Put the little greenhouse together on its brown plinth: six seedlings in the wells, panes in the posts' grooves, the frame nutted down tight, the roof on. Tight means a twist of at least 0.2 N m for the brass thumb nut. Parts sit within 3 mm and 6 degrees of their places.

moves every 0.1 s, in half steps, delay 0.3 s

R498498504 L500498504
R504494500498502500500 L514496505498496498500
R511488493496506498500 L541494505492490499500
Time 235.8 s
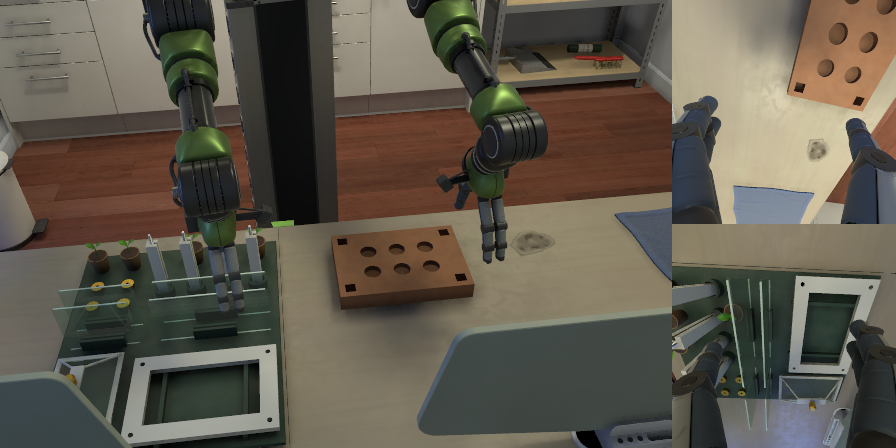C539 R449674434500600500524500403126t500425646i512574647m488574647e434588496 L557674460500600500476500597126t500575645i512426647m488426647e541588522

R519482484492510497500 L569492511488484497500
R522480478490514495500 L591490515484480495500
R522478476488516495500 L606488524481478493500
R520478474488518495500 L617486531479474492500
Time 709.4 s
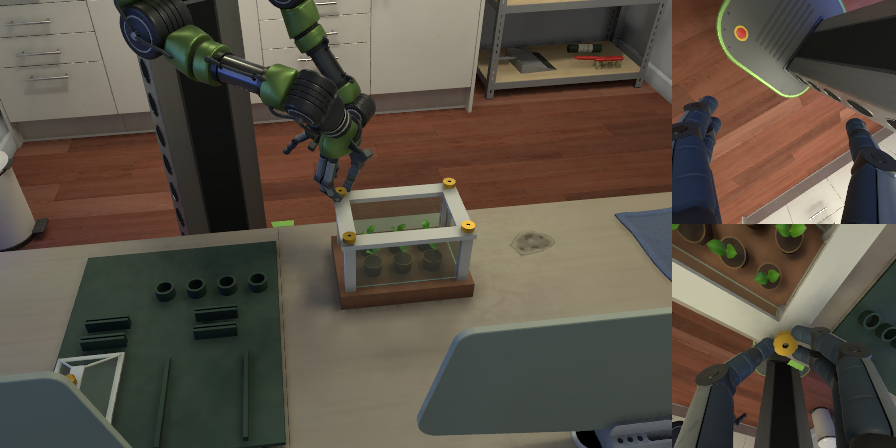C539 R497678498498600500415498448015t500483645i512516647m488515647e409607532 L475734607469594513414466537126t500575645i512426647m488426647e470612610

R499496502497598495500
R499496502497560495500
hold
hold
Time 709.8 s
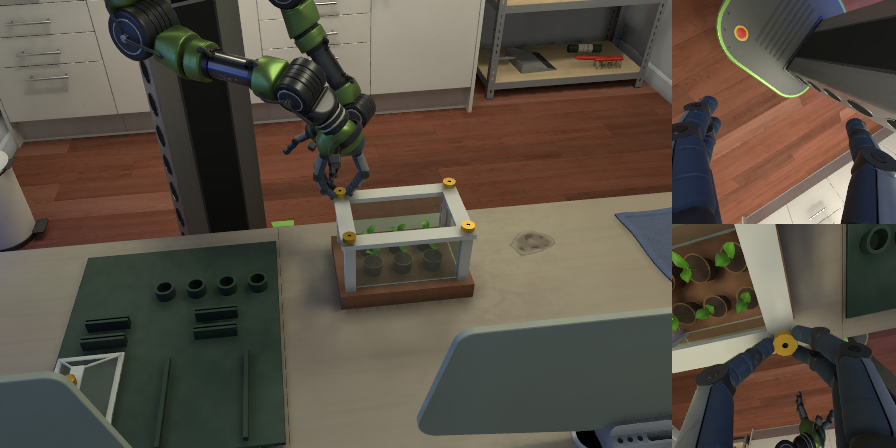C539 R496678498499600500401499517015t500483645i512516647m488515646e403609538 L475734607469594513414466537126t500575645i512426647m488426647e470612610

hold
hold
R499498502500496500500t500508497i500494498m500494498
R499498502500490500500t500503499i500498499m500498499
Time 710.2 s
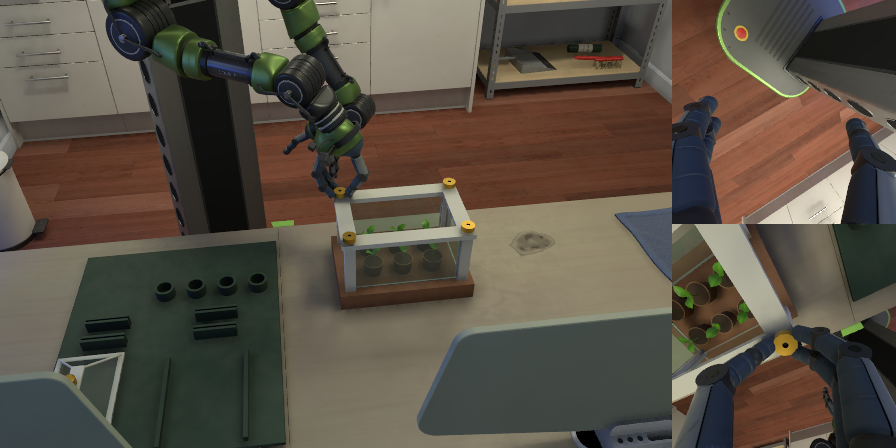C539 R496678498500600500404500528015t500483645i512516647m488515647e402610539 L475734607469594513414466537126t500575645i512426647m488426647e469612610

R499496502500478500500t500499500i500501500m500501500
R498494500500462500500t500498500i500502500m500502500
R498494500500432500500t500497500i500503500m500504500
R498496500500402500500t500496500i500504500m500505500
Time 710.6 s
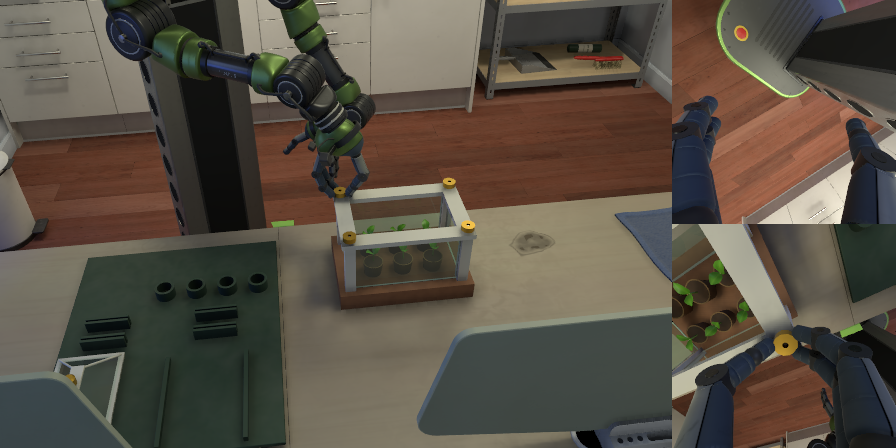C539 R496678498500600500403500523017t500482646i512517647m488515647e402610539 L475734607469594513414466537126t500575645i512426647m488426647e469612610

R500498500500378500500t500495500i500504500m500506500
R500498500502366500500t500497500
R502496500502360500500
R500496500502360500500
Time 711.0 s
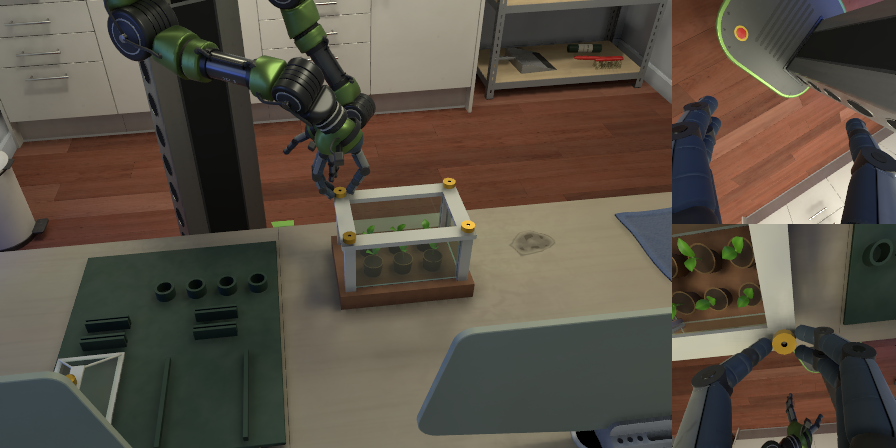C539 R496678498499600499404499473026t500478646i512521647m488520647e405608536 L475734607469594513414466537126t500575645i512426647m488426647e470612610

R500496502502358500500
R499498502502358500500
R499498502502358501500
R499498502500360502500
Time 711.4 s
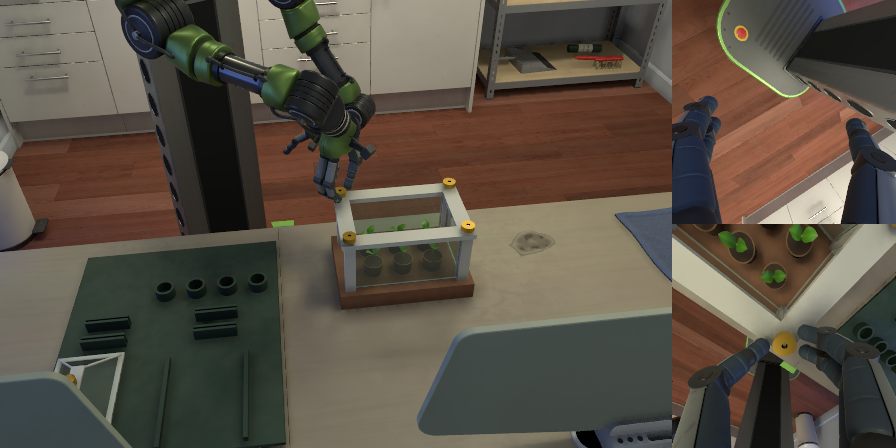C539 R496678498500600498454499411029t500476646i512522647m488523647e416603527 L475734607469594513414466537126t500575645i512426647m488426647e470612610

R499496502501360504500
R496496501501360504500
R497496503499358504500
R496496501499358502500
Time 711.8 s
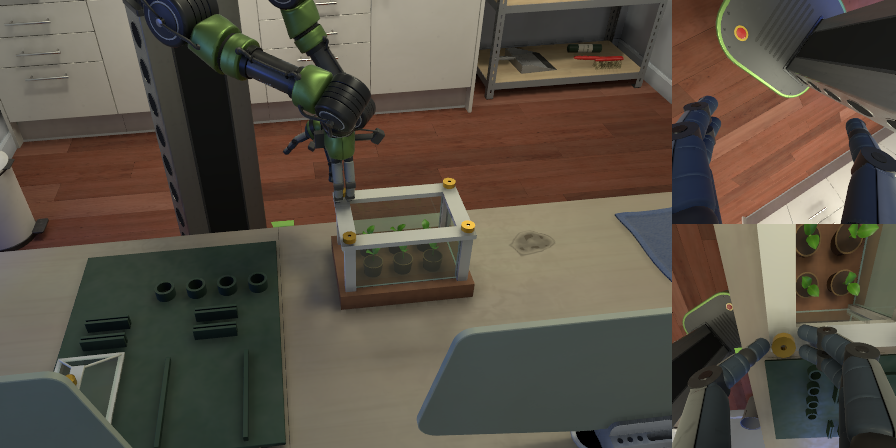C539 R497678498502600499535499406029t500476646i512522647m488523647e430594522 L475734607469594513414466537126t500575645i512426647m488426647e469612610

R496496501499358502500
R496496501499358502500
R496498501497358503500
R496500501496358501500
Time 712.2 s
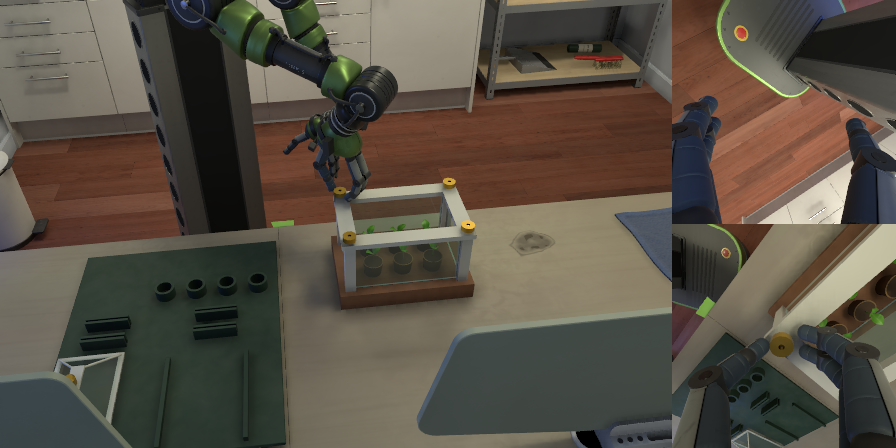C539 R497678498501600500593499463030t500476646i512522647m488523647e439588523 L475734607469594513414466537126t500575645i512426647m488426647e469612610

R496498501496358501500
R496498501496360501500
R496498501496360501500
R496498499498358500500
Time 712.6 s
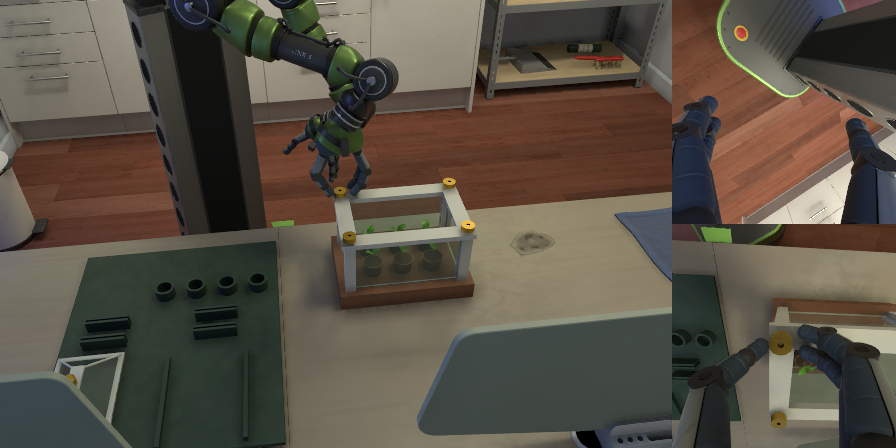C539 R497678498501600501590499544030t500476646i512522647m488523647e434594531 L475734607469594513414466537126t500575645i512426647m488426647e469612610

R496498499498358500500
R496498499498358499500
R496498501497358497500
R496498501499360496500
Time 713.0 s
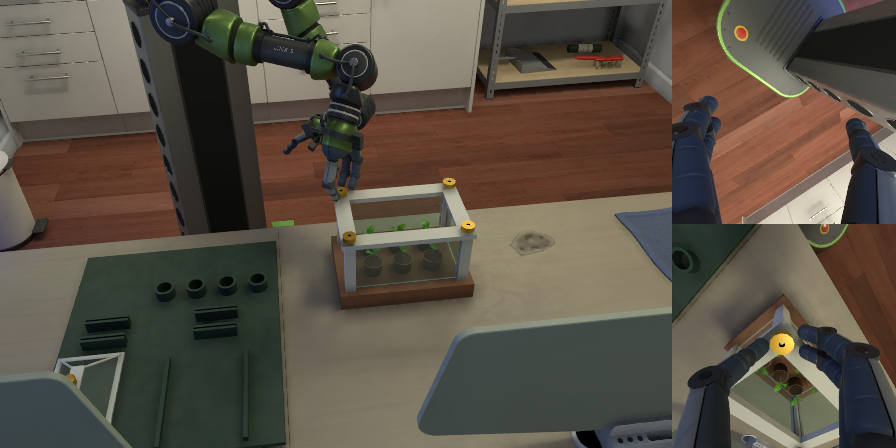C539 R497678498499600501528499596030t500476646i512522647m488523647e421603538 L475734607469594513414466537126t500575645i512426647m488426647e470612610

R498498500499366496500
R500498498499372496500
R501498498499396494500
R501496498499436494500
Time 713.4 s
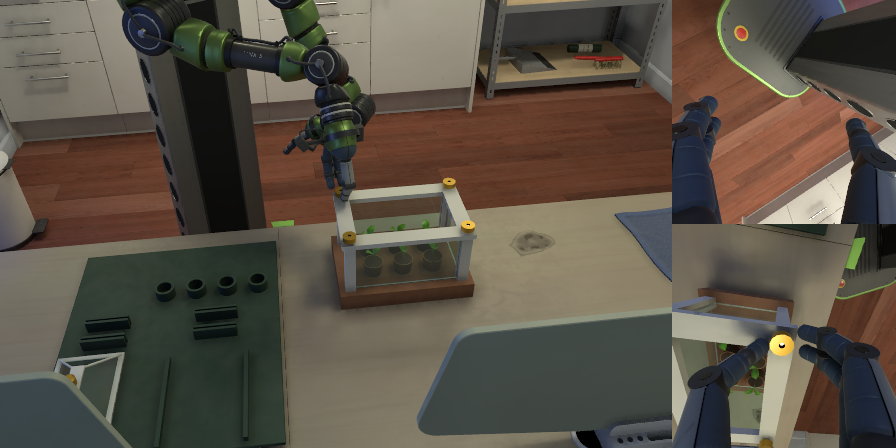C539 R496678498498600501449498586030t500476646i512522647m488523647e407608540 L475734607469594513414466537126t500575645i512426647m488426647e470612610

hold
R500498500
hold
hold
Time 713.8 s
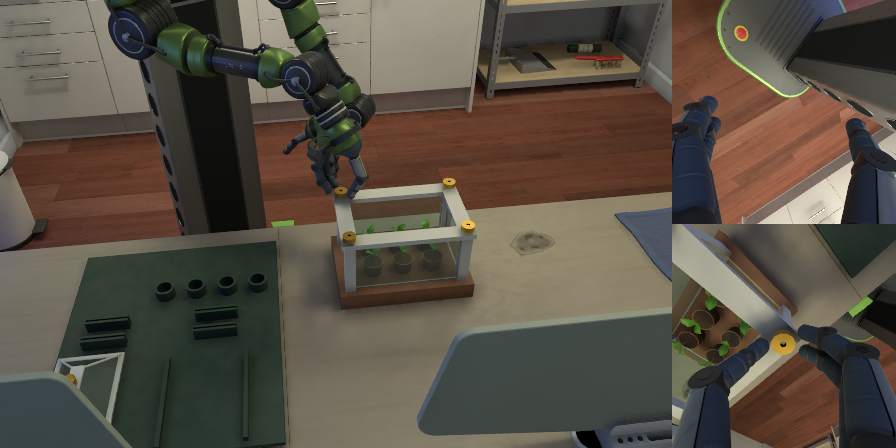C539 R496677498500600500416500554030t500476646i512522647m488523647e403610540 L475734607469594513414466537126t500575645i512426647m488426647e470612610

R498500500500502500500t500504500i500496500m500496500
R496504501500504500500t500511500i500494500m500489500
R496504501500508500500t500506500m500490500
R497502503500518500500t500501500i500494500m500495500
R497500503500550500500i500494499m500500499
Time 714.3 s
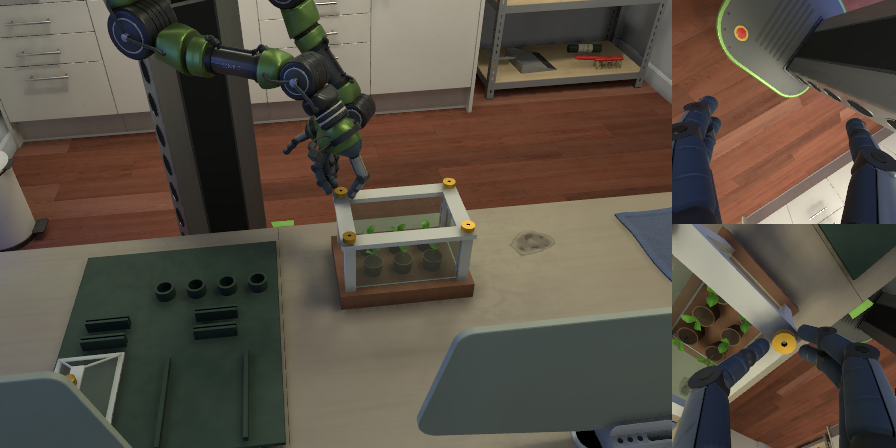C539 R497678498500600500416500554026t500478646i512521647m488521647e403610540 L475734607469594513414466537126t500575645i512426647m488426647e470612610

R497500503500584500500t500507498i500497499m500496498
R498500500500612500500t500512496i500497498m500494498
R500500500498626500500t500513496m500493498
R500498500498632500500t500513495i500496498m500493498
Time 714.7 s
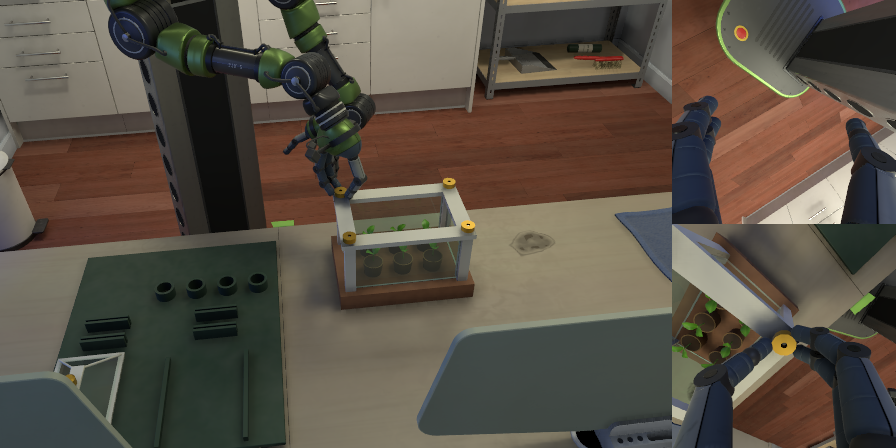C539 R496678498500600500426500568019t500479646i512514647m488516647e404609540 L475734607469594513414466537126t500575645i512426647m488426647e470612610

R499498502498634500500i500495498m500492497
R499498502498634500500t500512496i500494498
R499496502498636500500
R499496502500636502500
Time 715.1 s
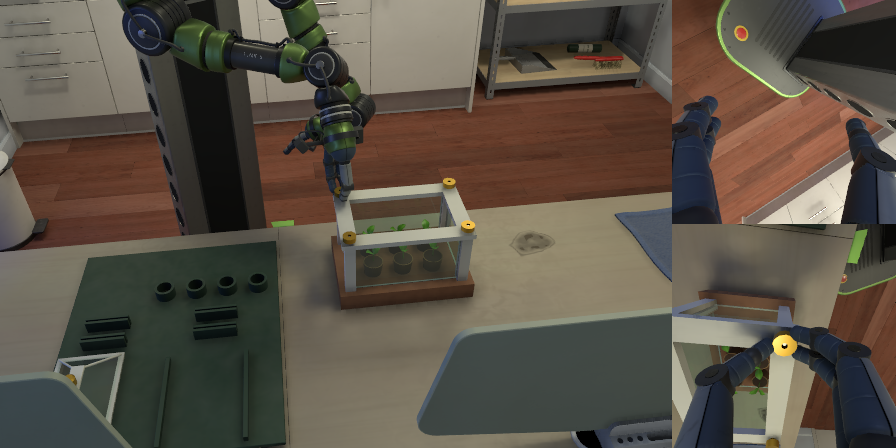C539 R496678498500600501490499599015t500483645i512515646m488515646e415606539 L475734607469594514414466537126t500575645i512426647m488426647e470612610

R499496502500634502500m500492497
R499496502500634502500
R499496502500634502500
R498496500502634501500
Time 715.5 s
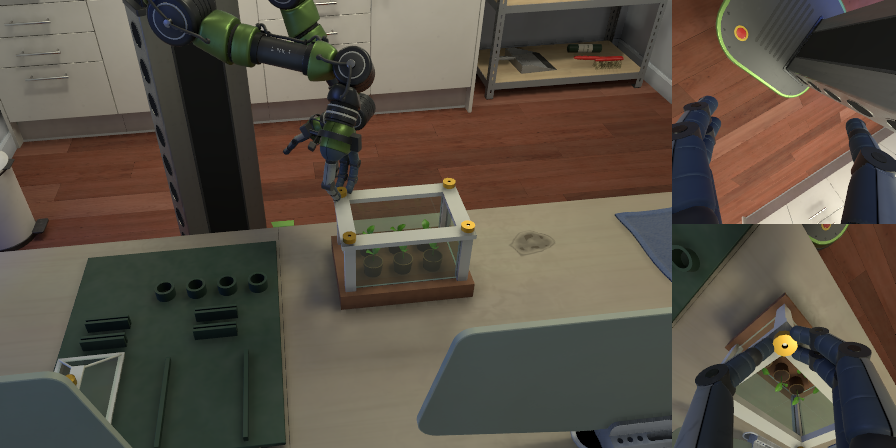C539 R496678498501600500564499577015t500483645i512515646m488514646e429599535 L475734607469594513414466537126t500575645i512426647m488426647e469612610

R498496500502634500500
R498496500504634499500
R498496500504634499500
R498496500504636499500
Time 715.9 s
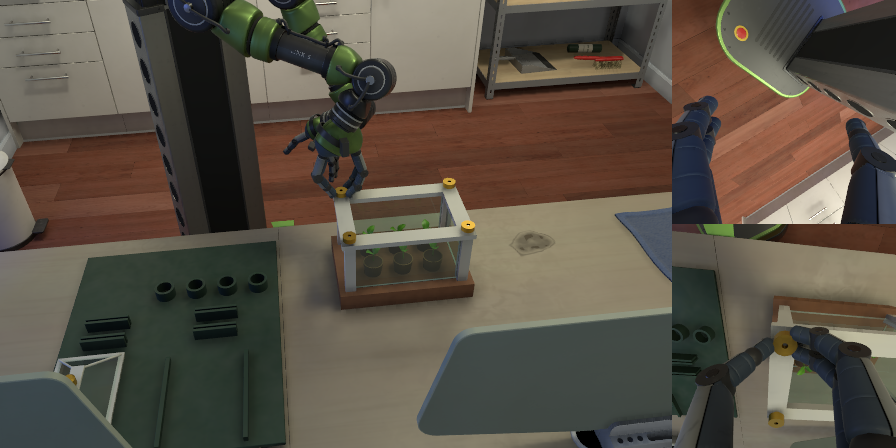C539 R496678498501600499600500509015t500483646i512515646m488514646e439590527 L475734607469594513414466537126t500575645i512426647m488426647e469612610

R498496500504636499500
R498498500504636499500
R498496500501634498500
R498498500501634498500
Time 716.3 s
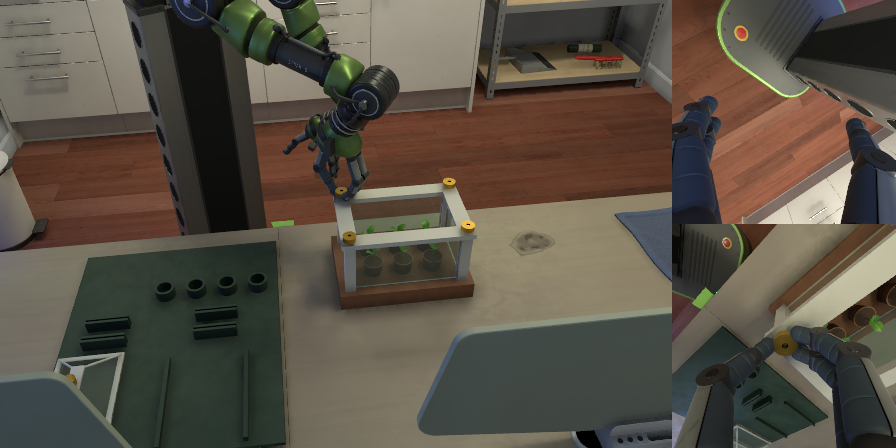C539 R497678498500600498576499435015t500483645i512515646m488514646e437590522 L475734607469594513414466537126t500575645i512426647m488426647e469612610

R496498501501636496500
R498496500503636495500
R496496501501636496500
R498496500501634496500
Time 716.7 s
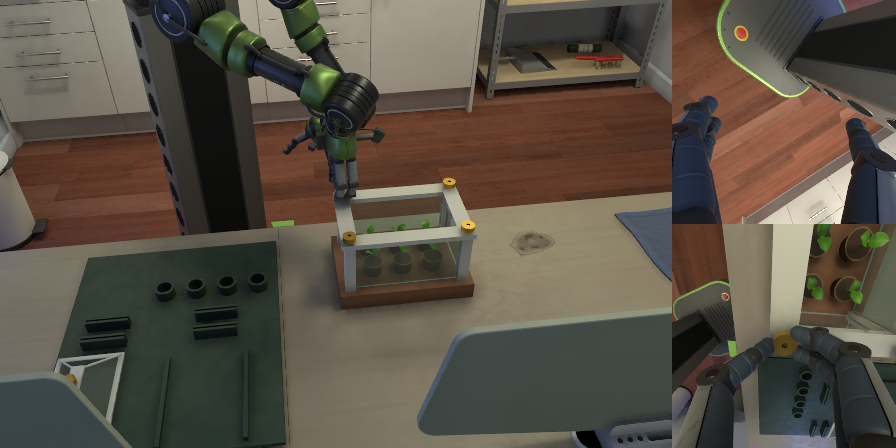C539 R497678498499600498508498400015t500483646i512515646m488514646e425598523 L475734607469594513414466537126t500575645i512426647m488426647e469612610

R498496500501634496500
R498496500501636496500
R498496500499636496500
R499496502499630496500
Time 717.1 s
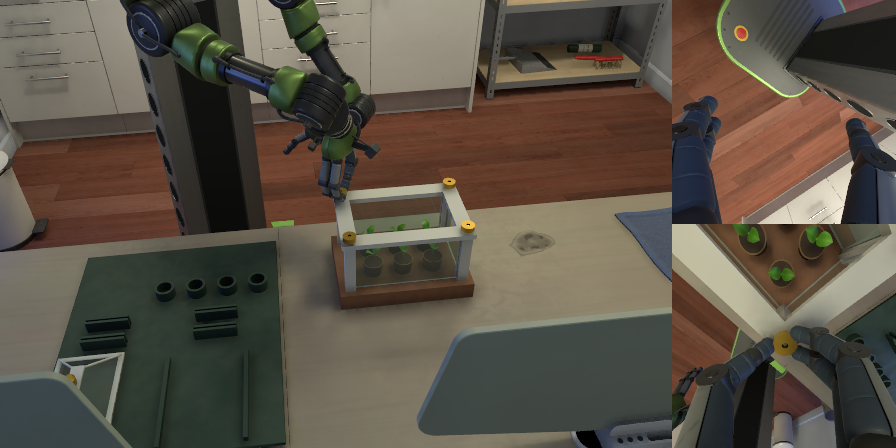C539 R496678498498600499435498424015t500483646i512515646m488514646e412605530 L475734607469594513414466537126t500575645i512426647m488426647e469612610

R499496502497624497500
R499496502497598495500
R499496502497560495500
hold
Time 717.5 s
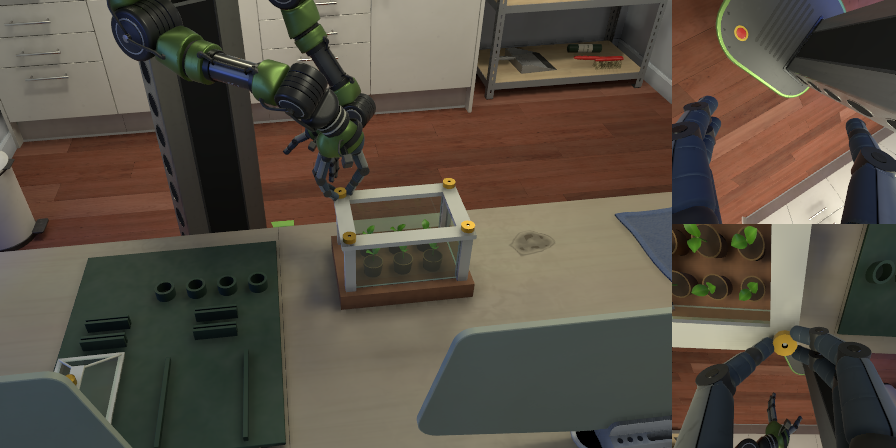C539 R496678498498600500400498493015t500483646i512515646m488514646e404609537 L475734607469594513414466537126t500575645i512426647m488426647e470612610

hold
hold
Rm500491497
Rt500509497i500496499m500493498
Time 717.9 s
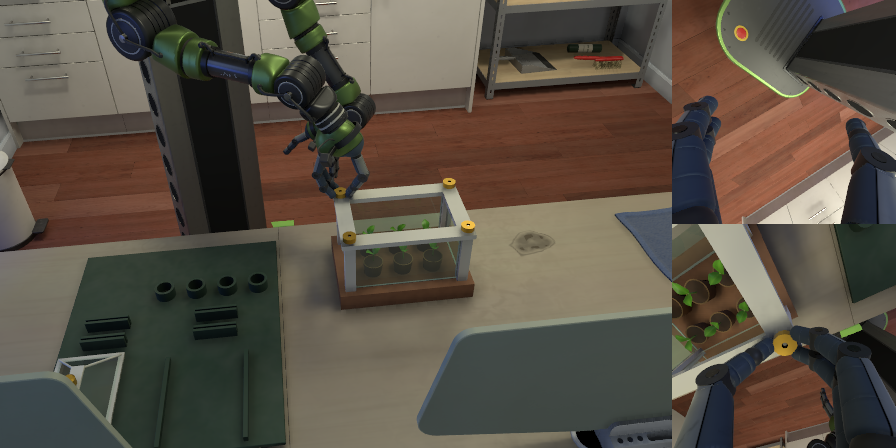C539 R497678498500600500404500527015t500483646i512515646m488514646e402610539 L475734607469594513414466537126t500575645i512426647m488426647e469612610

R499496502500496500500t500503499i500499500m500498499
R499496502500490500500t500499500i500501500m500501500
R496496501500478500500t500498500i500502500m500502500
R498494500500462500500t500497500i500503500m500503500
R498496500500432500500t500496500i500504500m500505500
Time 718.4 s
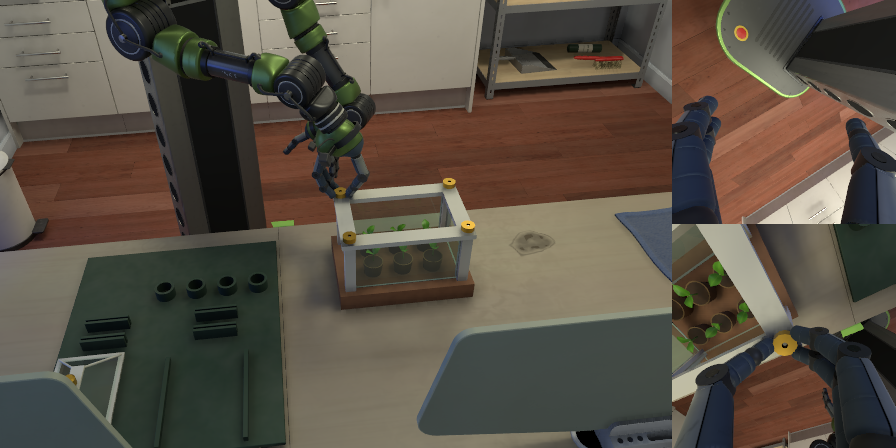C539 R497678498500600499404500526016t500482646i512515646m488515646e402610539 L475734607469594513414466537126t500575645i512426647m488426647e469612610

R498496500500404500500t500496499i500505500m500506500
R498498500502382500500
R500498500502370500500i500503500
R502496500501364498500t500500501
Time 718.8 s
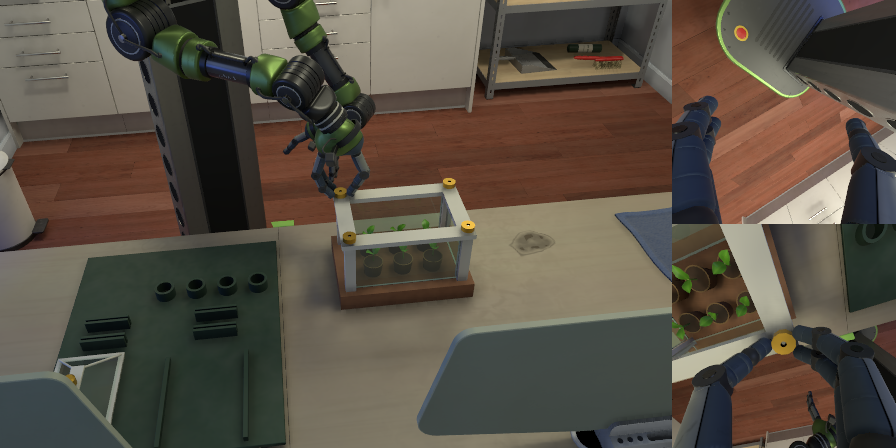C539 R496678498499600499400499499024t500478646i512518646m488518646e404609537 L475734607469594513414466537126t500575645i512426647m488426647e470612610

R502496501501362498500t500501500m500501500
R500496502502362500500
R500498502502362501500
R499498502502362501500
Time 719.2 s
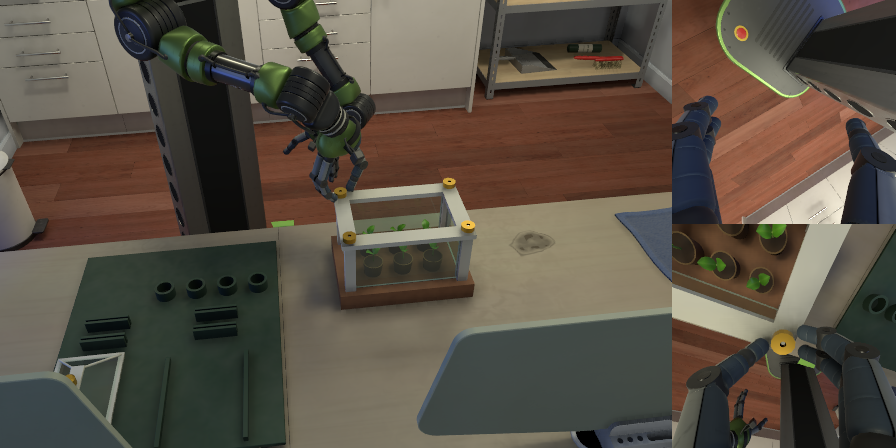C539 R496678498500600499428499431029t500476646i512522646m488522646e413605530 L475734607469594513414466537126t500575645i512426647m488426647e470612610

R499496502502364501500
R497496503500398502500
R497496503501444504500
hold
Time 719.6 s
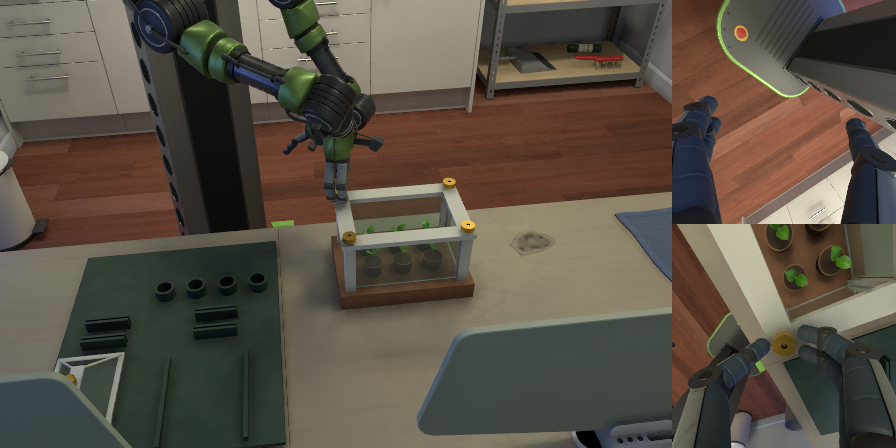C539 R497678498501600499501499400028t500477645i512522646m488522646e426597523 L475734607469594513414466537126t500575645i512426647m488426647e470612610

R498496500500494502500
hold
hold
hold
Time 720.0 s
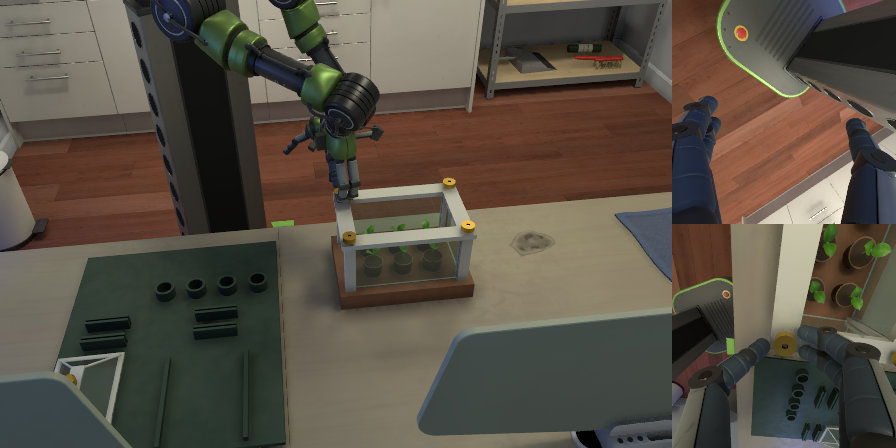C539 R497678498500600500535500406028t500477645i512522646m488522646e431594521 L475734607469594513414466537126t500575645i512426647m488426647e469612610

R498500500
Rt500502500i500498500m500498500
R494502499t500505500i500495500m500496500
R492504500500498500500m500496500
R489504498t500504500i500495500m500496500
R494502499t500499500i500495500m500496500
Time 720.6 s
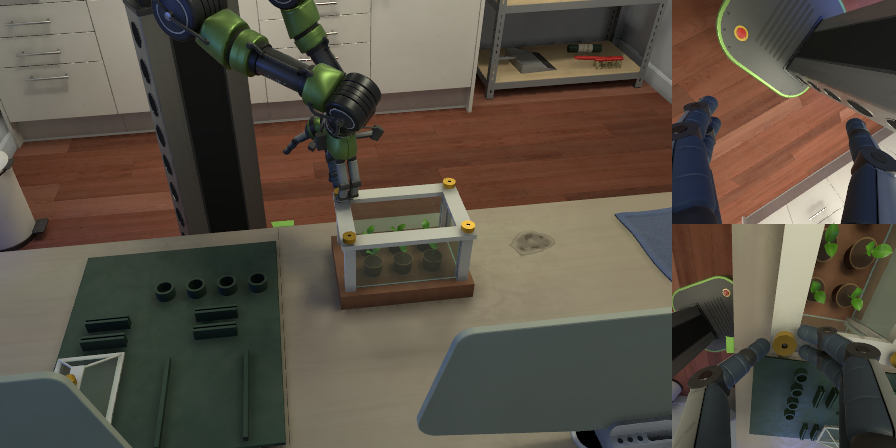C539 R497678498500600500535500406027t500478645i512521646m488522646e432593521 L475734607469594513414466537126t500575645i512426647m488426647e469612610

R496502501498498499500t500499500i500501500m500496500
R496500501i500501500m500496500
R497500503500510500500m500496500
R497498503500524500500m500496500
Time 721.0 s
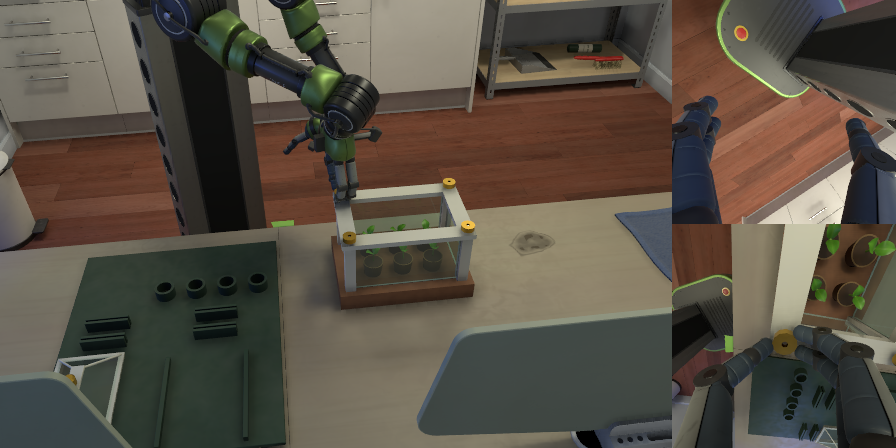C539 R496679497500600500536500407020t500480645i512517647m488517646e431593521 L475734607469594513414466537126t500575645i512426647m488426647e469612610

R497498503500536500500m500498500
R497500503500540500500t500506498i500495498m500496498
R499500502500542500500t500512496i500491497m500492497
R499500502502542500500
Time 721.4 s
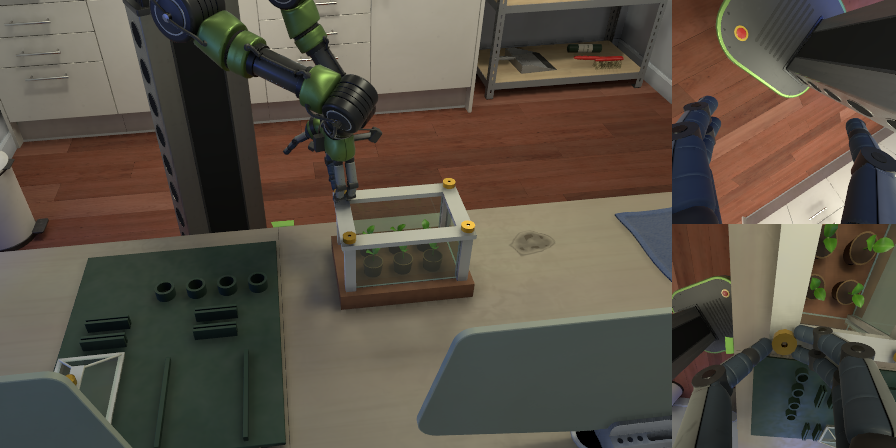C539 R496679498500600499529499404020t500480645i512519647m488514647e429595522 L475734607469594513414466537126t500575645i512426647m488426647e469612610

R499498502500542498500t500511496i500490497m500491496
R498498500500542498500t500513495i500488496m500490496
R500498500500542498500t500515493i500486495m500489495
R500498500500542500500t500518492i500484494m500488495
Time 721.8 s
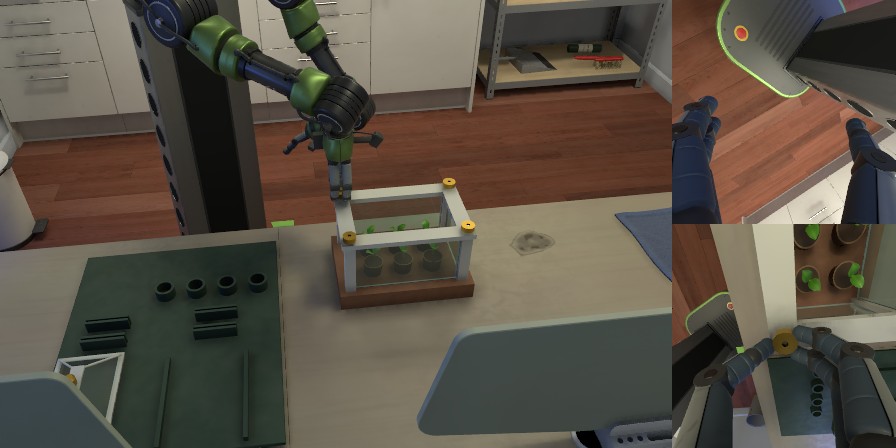C539 R496679498500600500505500400015t500483645i512517646m488512646e425598523 L475734607469594513414466537126t500575645i512426647m488426647e469612610

R500498500500540500500t500520490i500483493m500487494
R500498500500540498500t500520490i500482493m500487494
R500498500500542498500
R500496500500542498500
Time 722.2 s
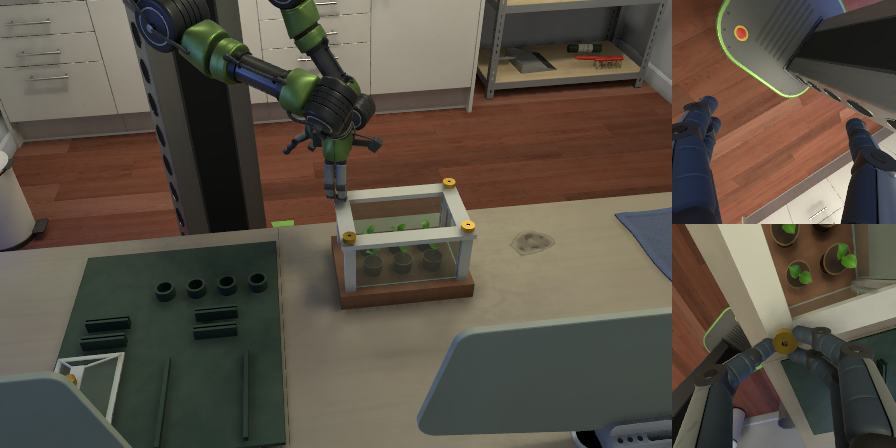C539 R496679498500600500480499402013t500483644i512517646m488510645e421601525 L475734607469594513414466537126t500575645i512426647m488426647e469612610

R500496500500542500500
R500496500500542500500
R500498500500532498500
hold
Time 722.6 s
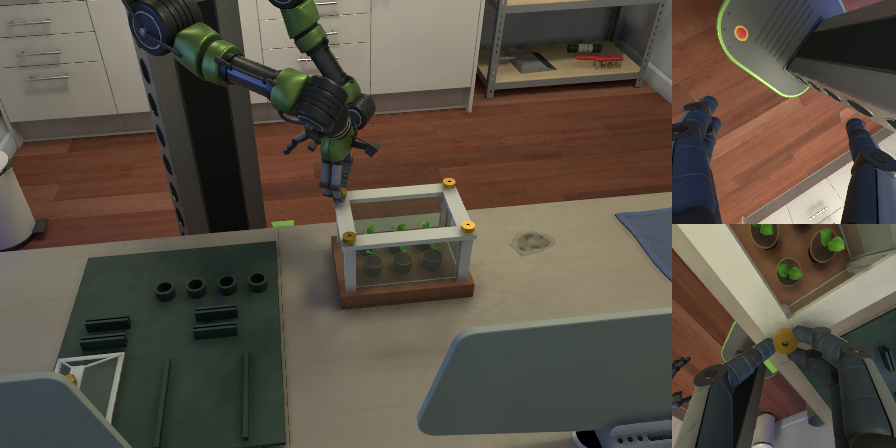C539 R496679498500600499458499409012t500484644i512517646m488510645e416603527 L475734607469594513414466537126t500575645i512426647m488426647e470612610

hold
hold
R500496498502516500500
R500496498502530500500i500481492m500489495
